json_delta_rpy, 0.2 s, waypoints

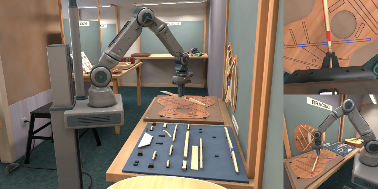R 537 128 87, -1 2 -100, -89 -45 0, 7. Base. Camera 134 -1399 482, 10 97 -24, 99 -11 -3

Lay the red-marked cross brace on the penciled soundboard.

{"arm": {"position": {"x": 1.7, "y": 1.8, "z": -6.1}, "rotation": {"roll": -0.4, "pitch": 0.2, "yaw": -0.4}, "grip": 0.00}, "base": {"forward": 0.0, "left": 0.0, "turn_left": 0.1}}
